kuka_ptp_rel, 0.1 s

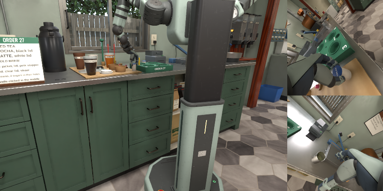R joints 165 57 38 115 65 -10 -39, 470 -321 1235, 0 0 -100, 100 0 0, 81, tips 13 -10 103, 18 89 104, 3 90 105, -11 90 102. L joints 126 17 -25 117 -47 -1 -79, 421 251 970, 1 0 -100, -57 82 0, 25, tips 13 -18 105, 20 -56 105, 5 -55 106, -8 -34 50. Torso joints 841. Base. Camera -830 489 1131, 92 -23 -30, -24 -97 1

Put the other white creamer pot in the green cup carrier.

R: PTP_REL {A1 0.04, A2 0.05, A3 -0.01, A4 0.03, A5 0.02, A6 0.01, A7 -0.01}
L: PTP_REL {A1 1.09, A2 -0.28, A3 -0.40, A4 0.56, A5 0.01, A6 -0.49, A7 0.22}
L: GRIP(9.8)
L: SET_ring({ring_x 0.0, ring_y -0.5, ring_z -1.2})
